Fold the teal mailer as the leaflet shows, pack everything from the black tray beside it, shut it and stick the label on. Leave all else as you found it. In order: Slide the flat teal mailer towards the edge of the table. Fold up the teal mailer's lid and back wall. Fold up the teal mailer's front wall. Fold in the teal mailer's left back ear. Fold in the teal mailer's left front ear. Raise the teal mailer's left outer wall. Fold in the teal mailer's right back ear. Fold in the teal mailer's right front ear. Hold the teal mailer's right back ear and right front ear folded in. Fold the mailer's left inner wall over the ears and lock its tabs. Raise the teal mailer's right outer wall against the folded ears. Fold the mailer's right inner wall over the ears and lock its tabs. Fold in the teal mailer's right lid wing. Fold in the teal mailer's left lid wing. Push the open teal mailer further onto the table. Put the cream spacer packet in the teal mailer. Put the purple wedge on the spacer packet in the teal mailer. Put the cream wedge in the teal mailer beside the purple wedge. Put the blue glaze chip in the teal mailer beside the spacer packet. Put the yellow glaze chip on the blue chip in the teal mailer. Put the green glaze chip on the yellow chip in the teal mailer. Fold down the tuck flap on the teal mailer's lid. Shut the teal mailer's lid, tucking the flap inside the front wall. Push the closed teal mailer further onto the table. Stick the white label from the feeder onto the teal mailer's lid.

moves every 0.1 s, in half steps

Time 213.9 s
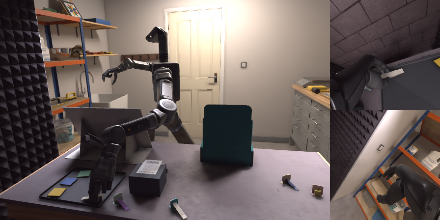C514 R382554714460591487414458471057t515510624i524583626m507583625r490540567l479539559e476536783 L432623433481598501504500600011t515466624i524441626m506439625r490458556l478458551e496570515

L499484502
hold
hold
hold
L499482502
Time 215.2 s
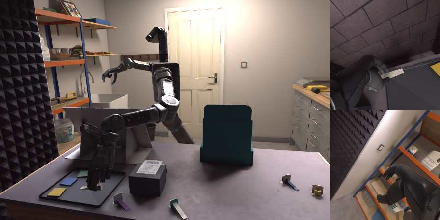C514 R382554714460591487414458471057t515510624i524583626m507583625r490540567l479539559e476536783 L432613433480598501505500600011t515466624i524441626m506439625r490458556l478458551e498565514

L503458538484508519500e558552527
L513436554479508523500e576564540
L515416564478508527500t502489497r499499500
L516406571477510529500
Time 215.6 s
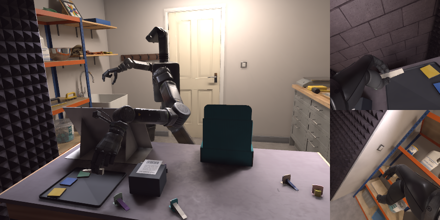C514 R382554714460591487414458471057t515510624i524583626m507583625r490540567l479539559e476536783 L433602442467594491509513599011t515466624i524441626m506439625r490458556l478458551e511575520

L519404573478510527500
L526406573481510524500
L530406573482510522500e552532544
L535410573483510521500e548526542
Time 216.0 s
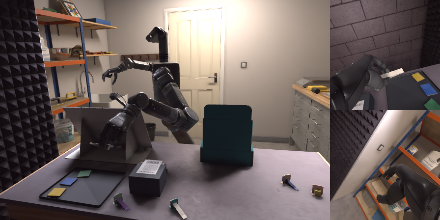C514 R382554714460591487414458471057t515510624i524583626m507583625r490540567l479539559e476536783 L438581457449583479511530595011t515466624i524441626m506439625r490457556l478458551e522584530

L540412572485508517500e545520540
L549414572488508514500
L556418571489508512500
L560424568490506511500
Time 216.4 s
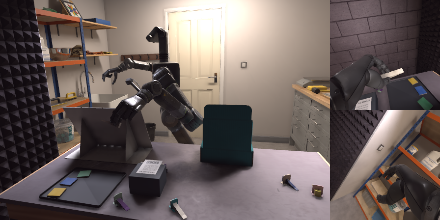C514 R382554715460591487414458471057t515510624i524583626m507583625r490540567l479539559e476536783 L448564470440576475512540591011t515466624i524441626m506439625r490457556l478458551e530588537

L568428566492506507500
L573432564496506504500
L580438563496506503500
L585444558498504499500e543490531
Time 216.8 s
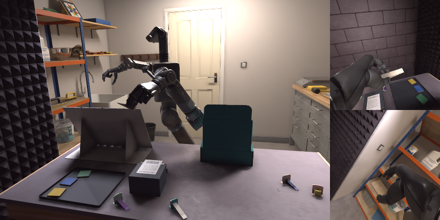C514 R382554715460591486414458471057t515510624i524583626m507583625r490540567l479539559e476536783 L463551482437573474514544589011t515466624i524441626m506439625r490457556l478458551e537589544

L590450557500504496500e546486530
L594456554503504495500e546484530
L597462551504502493500
L601470549506502492500
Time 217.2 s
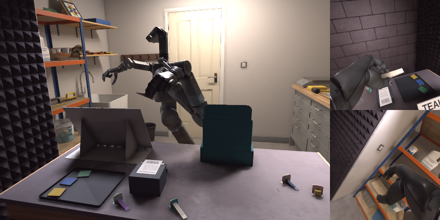C514 R382554715460591486414458471057t515510624i524583626m507583625r490540567l479539559e476536783 L483543493440576475516543589011t515466624i524441626m506439625r490457556l478458551e545586550

L605476546507502490500
L606484542509502487500
L608492539510500485500
L609500537510500485500e550472561
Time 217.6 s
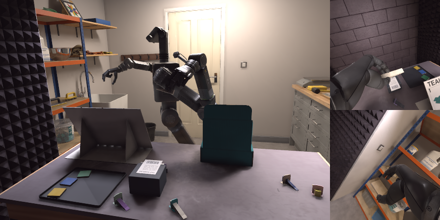C514 R382554715460591486414458471057t515510624i524583626m507583625r490540567l479539559e476536783 L501541500445581479519537591011t515466624i524441626m506439625r490457556l478458551e554582558

L611508533513500484500
L610516531513500482500
L606524529513500482500
L604534525513498482500
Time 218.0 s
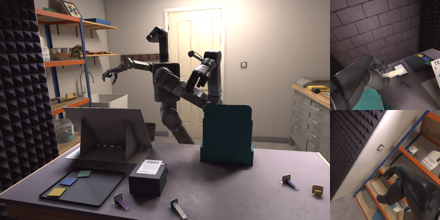C514 R382554715460591486414458471057t515510624i524583626m507583625r490540567l479539559e476536783 L527545508456589486523526594011t515466624i524441626m506439625r490457556l478458551e562578570

L599544521513498482500e513498549
L596556519514498480500e508504547
L590564516514498480500e504508545
L584574515514498480500e502512546
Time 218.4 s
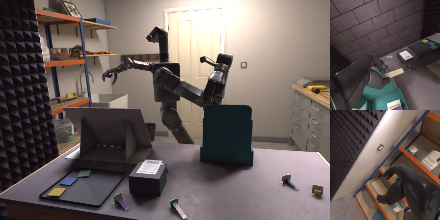C514 R382554715460591486414458471057t515510624i524583626m507583625r490540567l479539559e476536783 L546557512467594494524514596011t515466624i524441626m506439625r490457556l478458551e564578579

L576584514513498482500e495518545
L564592510513498484500e487526543
L552600508510498485500e482532540
L539606506509498487500e474540538
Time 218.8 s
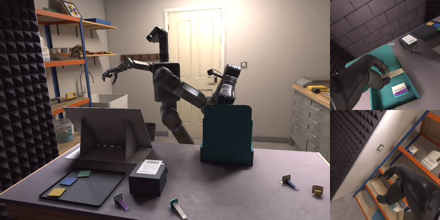C514 R382554715460591486414458471057t515510624i524583626m507583625r490540567l479539559e476536783 L559576515477597501524504597011t515466624i524441626m506439625r490457556l478458551e562583587

L527614505508498488500e469544536
L513612491506498492500e465544525
L498612472e462546508
L492586467
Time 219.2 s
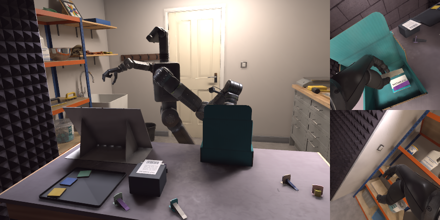C514 R382554715460591486414458471057t515510624i524583626m507583625r490540567l479539559e476536783 L562598513481598505523500597011t515466624i524441626m506440625r490457556l478458551e555591592

L491546478
hold
hold
hold
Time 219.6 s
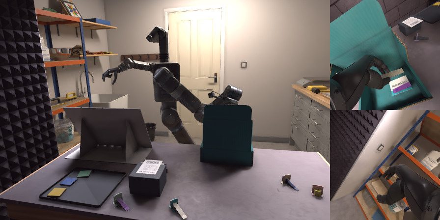C514 R382554715460591486414458471057t515510624i524583626m507583625r490540567l479539559e476536783 L561601511481598505523500597011t515466624i524441626m506440625r490457556l478458551e553594592

hold
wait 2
L498498495
hold
hold
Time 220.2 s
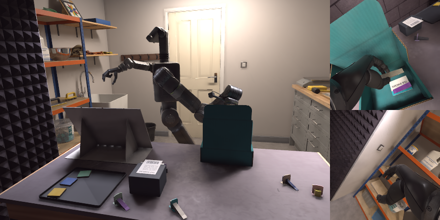C514 R382554715460591486414458471057t515510624i524583626m507583625r490540567l479539559e476536783 L561601510481598504523500597011t515466624i524441626m506440625r490457556l478458551e553594591

L498500499
hold
L498506499
L498536499
L498570499e462536505
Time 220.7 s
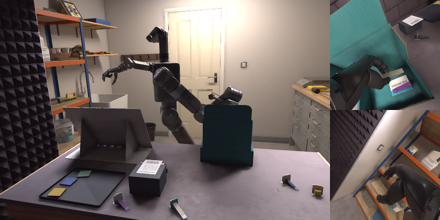C514 R382554715460591486414458471057t515510624i524583626m507583625r490540567l479539559e476536783 L561605511481598504523500597011t515466624i524441626m506440625r490457556l478458551e552595592

L497586501e449548499
L498578499e453540499
L498562499e465530498
L498544499e476518499
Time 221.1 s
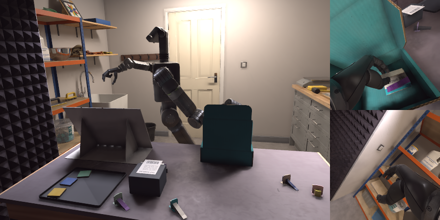C514 R382554715460591486414458471057t515510624i524583626m507583625r490540567l479539559e476536783 L561619511481598504523500597011t515466624i524441626m506440625r490457556l478458551e543602592

L498524499
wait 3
Lt501494498i499503499m500502499
Lt500501500i500501500m500501500
Li500499500m500499500
Lt500501500i500498500m500498500
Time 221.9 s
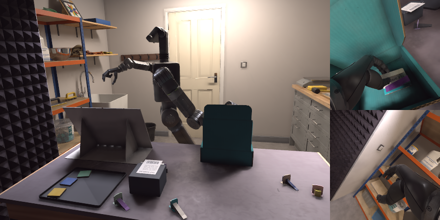C514 R382554715460591486414458471057t515510624i524583626m507583625r490540567l479539559e476536783 L561622511481598504523500597014t515468625i524440626m507439625r490457556l478458551e542604592

Lt500502500i500497500m500497500
Lt500503500i500497500m500497500
Lt500505500i500495500m500496500r500501504l500502503
hold
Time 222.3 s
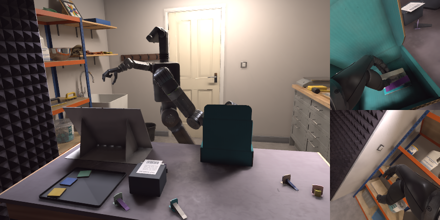C514 R382554715460591486414458471057t515510624i524583626m507583625r490540567l479539559e476536783 L561622511481598504523500597021t515471625i524435626m507435625r490458558l478459552e542604592

Lr500502507l501502506
Ll501500504
Lr500499503l501500502
Lr500500502l500500502
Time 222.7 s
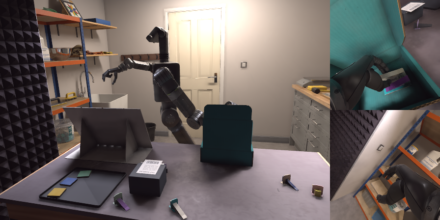C514 R382554715460591486414458471057t515510624i524583626m507583625r490540567l479539559e476536783 L561622511481598504523500597024t515473625i524434626m507433625r490459563l479460557e542604592

L496484498r500500502
L496458498r500501503
L499436497r500500501l500500501
L499432497r500501501
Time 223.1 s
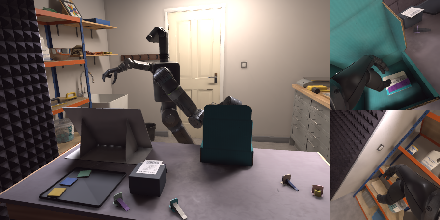C514 R382554715460591486414458471057t515510624i524583626m507583625r490540567l479539559e476536783 L561613511481598504523500597024t515473625i524434626m507433625r490459566l478460558e544602591

L498434499l501500501
L496436498e522482482
L498448499l501501501e517484484
hold
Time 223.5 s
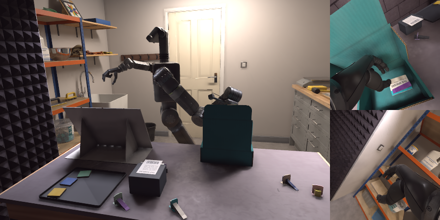C514 R382554715460591486414458471057t515510624i524583626m507583625r490540567l479539559e476537783 L561602511481598504523500597024t515473625i524434626m507433625r490460566l479461559e549598588

L498492499
hold
hold
L503456513t500502500i499498500m500498500e531470518
L505412525t500508500i499492500m500492500e551450519
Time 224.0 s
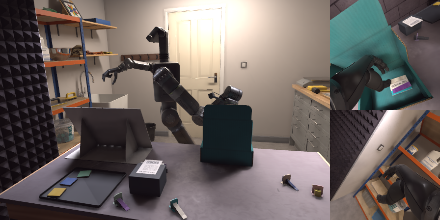C514 R382554715460591486414458471057t515510624i524583626m507583625r490540567l479539559e476536783 L561600511481598504523500597025t515473625i524433626m507433625r490460566l479461560e551596589

L498384526497502501500t500513500i500487500m500487500
L483384516495506502500t500516500i500485500m500485500e547442497
L461388503490512502500e545440496
L442396495487516503500t500506500
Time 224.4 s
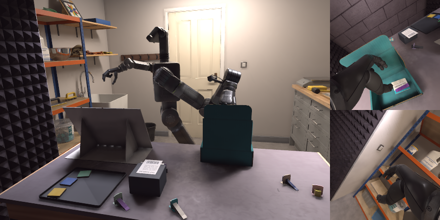C514 R382554715460591486414458471057t515510624i524583626m507583625r490540567l479539559e476536783 L559578515481598501526504596056t515489625i524418626m507418625r490460566l479461560e561584589

L423408493485518504500
L411416491485518504500
L403430489485518504500
L397440486485518504500e498492450
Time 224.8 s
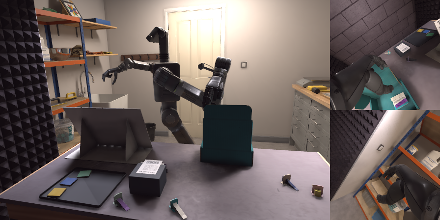C514 R382554715460591486414458471057t515510624i524583626m507583625r490540567l479539559e476537783 L543561513479598494538514592060t515491625i524416626m507416625r490460566l479461560e564579583

L391450485485518504500e492498445
L387458484483518503500e490494444
L385464484484518501500e489494443
L384470482486516502500e486492439
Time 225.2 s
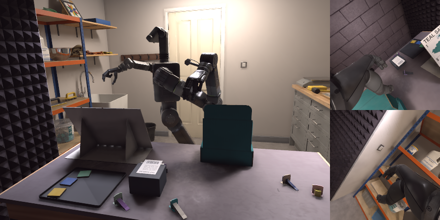C514 R382554715460591486414458471057t515510624i524583626m507583625r490540567l479539559e476536783 L521552510477596486548524584060t515491625i524416626m507416625r490460566l479461560e562578572

L383476479488516501500e475498425
L381482478488514501500e467498419
L380486475488512501500
L381492474489510499500
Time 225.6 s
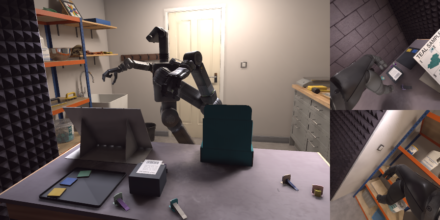C514 R382554715460591486414458471057t515510624i524583626m507583625r490540567l479539559e476536783 L498548506475595480556531577060t515491625i524416626m507416625r490460566l479461560e557576556

L381498474490510497500e449494418
L382502472492508498500e438498415
L381504469494506499500e434494418
L382510467496504496500e435488425
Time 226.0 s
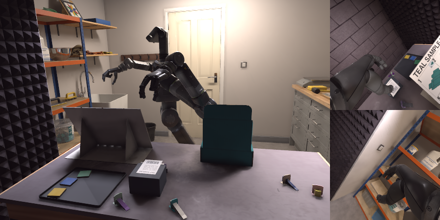C514 R382554715460591486414458471057t515510624i524583626m507583625r490540567l479539559e476536783 L478548501475594477560533572060t515491625i524416626m507416625r490460566l479461560e547574540

L383512466e430484429
L386516465498500495500e436476436
L387522461501498494500e431476441
L388526459504496493500e434468444
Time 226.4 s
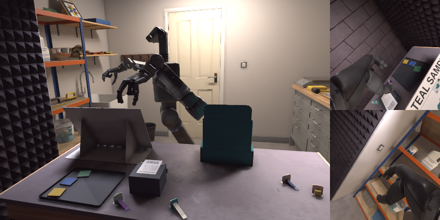C514 R382554715460591486414458471057t515510624i524583626m507583625r490540567l479539559e476536783 L453552493479595477563531571060t515491625i524416626m507416625r490460566l479461560e533569526

L390530456506492492500
L389534453508490493500
L393538450509488491500
L396542448512488490500e424446460
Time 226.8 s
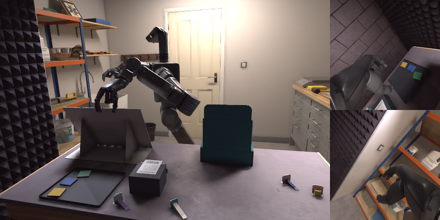C514 R382554715460591487414458471057t515510624i524583626m507583625r490540567l479539559e476536783 L434557486484597480561525575060t515491625i524416626m507416625r490460566l479461560e520559516

L400546445517484488500
L402548442520482488500
L405548443522478487500
L417542447522478487500
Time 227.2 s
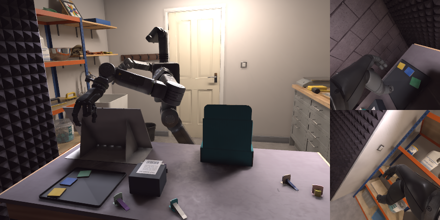C514 R382554714460591487414458471057t515510624i524583626m507583625r490540567l479539559e476536783 L413568474496600493553508585060t515491625i524416626m507416625r490460566l479461560e502545510

L447526467515484492500
L479510485508492497500
hold
hold
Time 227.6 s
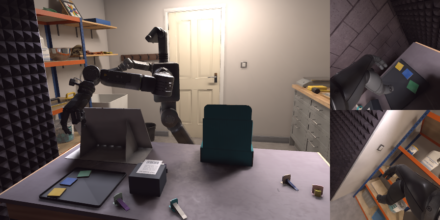C514 R381554714460591487414458471057t515510624i524583626m507583625r490540567l479539559e476536783 L406571470500600500547500588060t515491625i524416626m507416625r490460566l479461560e494537509

hold
hold
hold
L498498504
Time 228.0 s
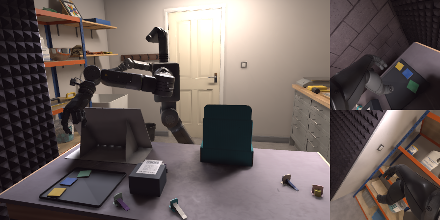C514 R382554714460591487414458471057t515510624i524583626m507583625r490540567l479539559e476536783 L407571470500600500546500589060t515491625i524416626m507416625r490460566l479461560e494537509

hold
hold
hold
L499500502
L496502504
